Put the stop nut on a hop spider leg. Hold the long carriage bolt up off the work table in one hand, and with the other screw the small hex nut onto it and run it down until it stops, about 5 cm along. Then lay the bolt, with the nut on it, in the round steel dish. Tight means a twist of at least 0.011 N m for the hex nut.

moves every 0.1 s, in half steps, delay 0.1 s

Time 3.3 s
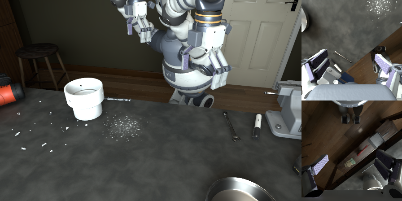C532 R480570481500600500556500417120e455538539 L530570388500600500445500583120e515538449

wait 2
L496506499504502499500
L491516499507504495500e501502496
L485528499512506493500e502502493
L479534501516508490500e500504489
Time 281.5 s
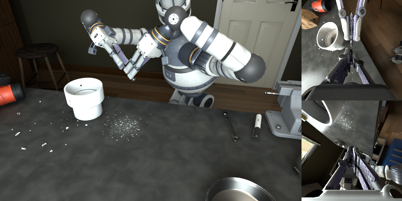C532 R468577432557550435561528574008e432580530 L478582422439579507555536575005e570570403

R500500500572564416500e499482509
R500500500574564416500
R500502500574564416500
R501500502572564416500
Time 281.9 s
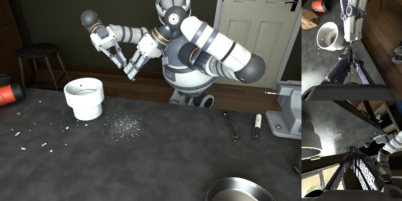C532 R468577432557550434581454536008e432575532 L478582422439579507555536575005e570570403

R501500502574564416500e503474509
R501500502572562416500
R500500500572562416500
R500500500574564416500e507470508
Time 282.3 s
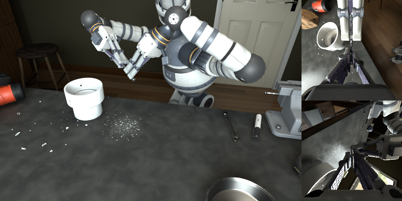C532 R468577432557549434549415479008e433571534 L478582422439579507555536575005e570570403

R500498500572564418500
R502500499574564418500
R503500501572564416500e509472507
R500500500572564416500
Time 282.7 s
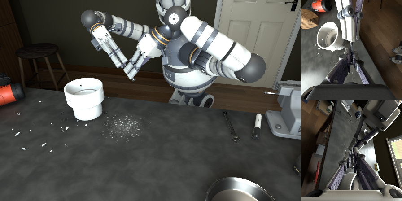C532 R468577433557550435471438427008e435563536 L478582422439579507555536575005e570570403

R500498500572564416500
R500498500572562416500
R502498499572564418500e517468505
R502498499574564416512
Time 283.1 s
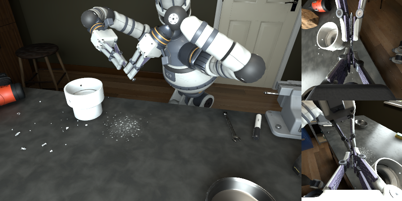C532 R468577432557549434422508438008e438557537 L478582422439579507555536575005e570570403

R500500500572564416500
R500500500567560422500
R500498500545538449500
R500498500520516478500
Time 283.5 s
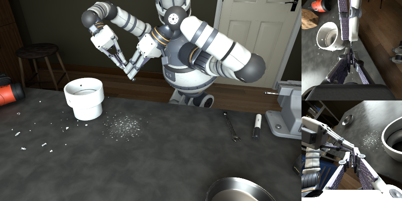C532 R468577432557549434426566485013e442552538 L478582422439579507556536575005e570570403

hold
hold
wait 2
R500502500472474534500
R500502500444450567500
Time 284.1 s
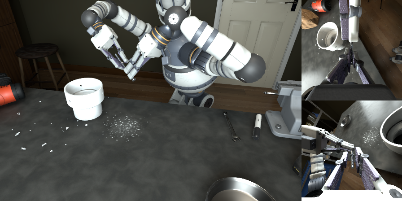C532 R468577432557549434427568488020e442551538 L478582422439579507555536575005e570570403

R500502500428438584500
R500500500426438584500
R500500500426436584500e478538497
R500500500428436584500
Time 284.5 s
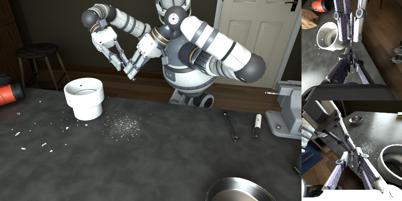C532 R468577432556550434424500435020e438558537 L478582422439579507555536575005e570570403

R498502501428436584500
R498500501428436584500
R500502500426436584500
R499502498428436584500e488538490
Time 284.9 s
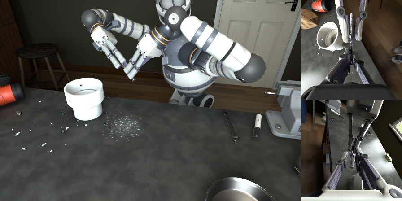C532 R468577433557550434478433430020e435564536 L478582422439579507555536575005e570570403

R499500498428436584500
R498500501428436584500
R500500500428438582500
R500500500428438584500
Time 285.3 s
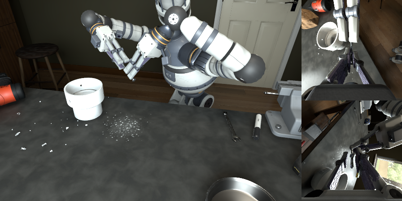C532 R468577432557550434547415476020e433570534 L478582422439579507555536575005e570570403

R499500498428436584500e495530487
R499500498428436584500
R499502498426436584500
R502498499428438584500e500524487
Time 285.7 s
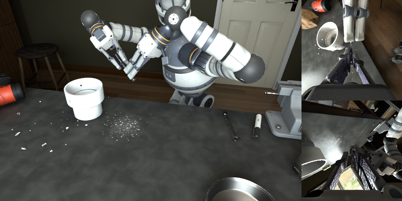C532 R468577432557550434582460541020e432576532 L478582422439579507555536575005e570570403

R502498499428438584500
R502498499428436584500
R500502500428436584500e502522487
R500500500428436584500
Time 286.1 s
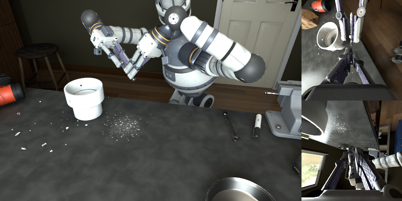C532 R468577432557550435556535575020e432580529 L478582422439579507555536575005e570570403

R500500500428438584500
R502500499428438584500e502518489
R502500499428436584500
R502500499426436584480
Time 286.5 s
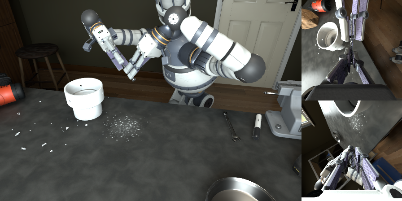C532 R468577432556550435489583554020e433584527 L478582422439579507555536575005e570570403

R501500502426436584500e503518490
R501500502436444575500
R500500500483486519500
R499502498536530459500
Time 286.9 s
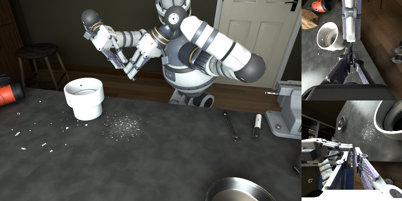C532 R468577432557550434434575500010e433586526 L478582422439579507555536575005e570570403

R500500500566556425500e498488507
R500498500572564416500
R500500500572564416500
R500500500572564416500e497484510
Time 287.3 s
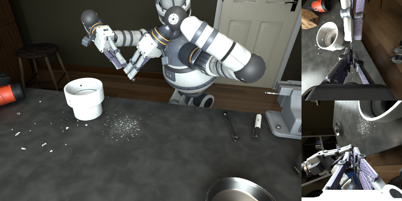C532 R468577432557550434486584552010e433583528 L478582422439579507556536575005e570570403

R499500498574564416500
R499500498572562416500
R500500500572564416500e498482511
R500502500572564416500
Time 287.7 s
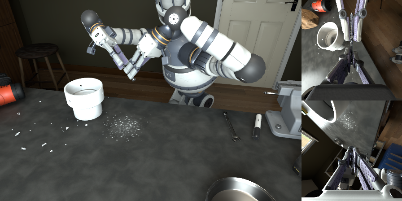C532 R468577432557550434554537575010e432579530 L478582422439579507555536575005e570570403

R500500500574564416500
R500500500572562416500e501480508
R500500500572564416500
R500502500574564416500
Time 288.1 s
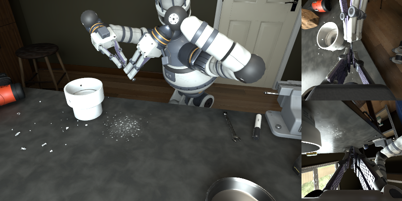C532 R468577432557550434582472550010e432576532 L478582422439579507555536575005e570570403

R500502500572562416500
R500500500572562416500e504474511
R501500502572564418500
R501500502574564418500e507470508
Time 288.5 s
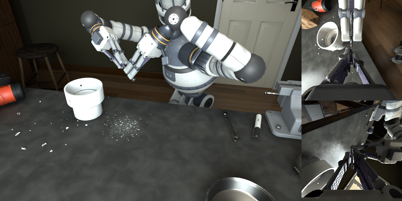C532 R468577432557549434549415479010e433569535 L478582422439579507555536575005e570570403

R502500499572564418500
R500500500572564416500
R500498500572564416500e509474507
R500498500572564416500
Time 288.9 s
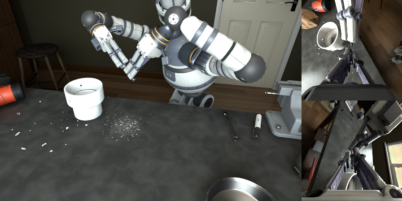C532 R468577432557549434480431430010e435563536 L478582422439579507555536575005e570570403

R502498499574564416500
R502498499572562418500
R500500500572564416500
R500500500572564418511e518470504
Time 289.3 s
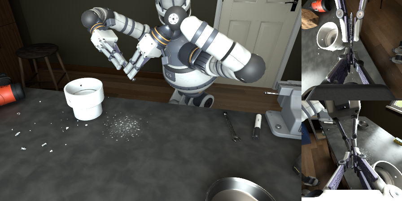C532 R468577432557550435429489430010e437559537 L478582422439579507555536575005e570570403

R500500500572564418500
R502498499568558424500
R500498500544538450500
R500500500518516479500
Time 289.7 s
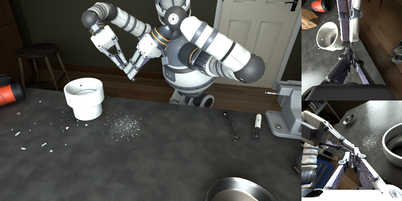C532 R468577432557550434424563482010e442552537 L478582422439579507556536575005e570570403

hold
hold
hold
hold
R500500500472476534500
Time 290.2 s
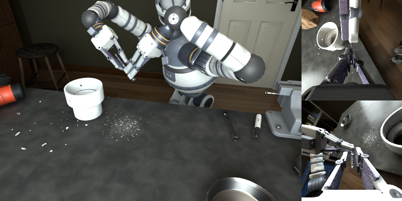C532 R468577432557549434427567487021e442551537 L478582422439579507555536575005e570570403

R500500500446450567500
R500500500430438583500
R500500500428438584500
R500502500428436582500
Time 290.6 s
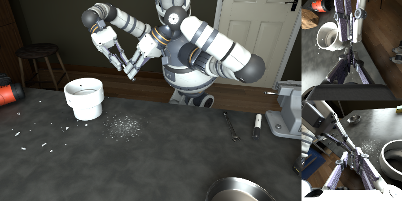C532 R468577432556550434421509439021e439555537 L478582422439579507555536575005e570570403

R498502501428436582500e479536495
R498502501428436584500
R498500501426436584500
R500502500426436584500e485536493
